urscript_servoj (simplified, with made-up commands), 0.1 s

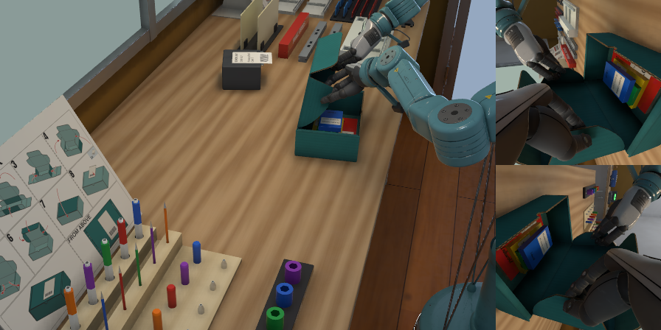R joints 78 45 -89 113 28 -37 -6, 550 -92 154, 76 -6 -65, 11 99 3, 0, tips 17 36 124, 22 48 125, 5 49 123. L joints 68 42 -79 115 25 -45 -9, 545 86 152, 75 11 -65, -16 99 -3, 0, tips 15 -38 123, 18 -51 125, 4 -53 122. Torso joints 348. Base. Camera 386 1484 879, 20 -81 -55, -97 -24 1
right: servoj([1.3546, 0.7827, -1.5603, 1.9749, 0.4823, -0.6467, -0.1002])
right: rq_move(255)
right: set_thumb([0.017, 0.036, 0.124])
right: set_index([0.022, 0.048, 0.125])
right: set_middle([0.005, 0.049, 0.123])
left: servoj([1.1846, 0.7396, -1.3715, 2.0046, 0.4419, -0.7904, -0.1609])
left: rq_move(255)
left: set_thumb([0.015, -0.038, 0.123])
left: set_index([0.018, -0.051, 0.125])
left: set_middle([0.004, -0.053, 0.122])
set_torso([0.348])
set_base([0.000, 0.000, 0.0000])

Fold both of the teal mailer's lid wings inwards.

right: servoj([1.1613, 0.8097, -1.4801, 2.0268, 0.1248, -0.6333, -0.0229])
right: set_thumb([0.017, 0.054, 0.116])
right: set_index([0.020, 0.033, 0.117])
right: set_middle([0.005, 0.047, 0.122])
left: servoj([1.0265, 0.7476, -1.3388, 2.0554, 0.1076, -0.7769, -0.0885])
left: rq_move(254)
left: set_thumb([0.015, -0.053, 0.117])
left: set_index([0.019, -0.036, 0.118])
left: set_middle([0.004, -0.053, 0.123])
set_base([0.000, 0.000, 0.0002])
